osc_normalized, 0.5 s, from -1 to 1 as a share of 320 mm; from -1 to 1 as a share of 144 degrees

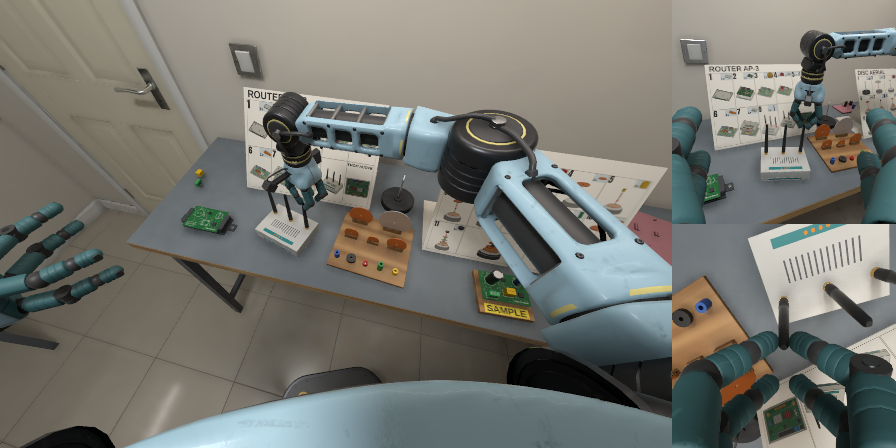R 533 1 999, 5 -7 -100, 82 58 0, 7, tips 19 -11 132, 19 11 131, -19 11 131, -19 -12 131. L 339 303 1181, 71 -70 -7, -70 -71 7, 112, tips 19 66 131, 19 -66 131, -19 -66 131, -19 66 131. Base. Camera 125 -9 1456, 57 -8 -81, -14 -99 0

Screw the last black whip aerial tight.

[0.000, 0.000, 0.000, 0.000, 0.000, 0.000, 1.00, 0.000, 0.011, -0.005, 0.000, -0.014, -0.007, 0.000, -0.018, -0.006, 0.000, 0.018, -0.006, 0.000, 0.000, 0.000, 0.000, 0.000, 0.000, -1.00, 0.000, 0.000, 0.000, 0.000, 0.000, 0.000, 0.000, 0.000, 0.000, 0.000, 0.000, 0.000, 0.000, 0.000, 0.000]
